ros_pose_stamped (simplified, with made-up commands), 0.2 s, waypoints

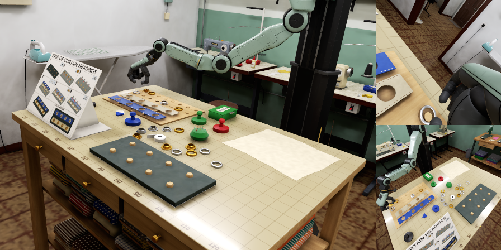R 664 -527 66, -1 0 -100, 62 -78 -1, 17, tips 22 31 129, 23 82 131, 8 53 89, -14 48 80. Base. Camera 1356 1239 595, -47 -80 -37, -87 48 7
pose: {position: {x: 0.6642, y: -0.5269, z: 0.0658}, orientation: {x: -0.944, y: -0.331, z: 0.002, w: 0.003}}
gripper: {position: 0.0175}
thumb: {thumb_x: 0.0220, thumb_y: 0.0308, thumb_z: 0.1292}
index: {index_x: 0.0227, index_y: 0.0821, index_z: 0.1309}
middle: {middle_x: 0.0082, middle_y: 0.0527, middle_z: 0.0895}
ring: {ring_x: -0.0139, ring_y: 0.0482, ring_z: 0.0796}
base: {forward: 0.0000, left: 0.0000, turn_left: 0.000}

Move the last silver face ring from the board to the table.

pose: {position: {x: 0.6648, y: -0.5383, z: 0.0515}, orientation: {x: -0.944, y: -0.329, z: 0.001, w: -0.002}}
gripper: {position: 0.0289}
thumb: {thumb_x: 0.0220, thumb_y: 0.0228, thumb_z: 0.1292}
index: {index_x: 0.0222, index_y: 0.0896, index_z: 0.1299}
middle: {middle_x: 0.0081, middle_y: 0.0527, middle_z: 0.0896}
ring: {ring_x: -0.0139, ring_y: 0.0482, ring_z: 0.0797}
base: {forward: 0.0002, left: 0.0000, turn_left: 0.000}
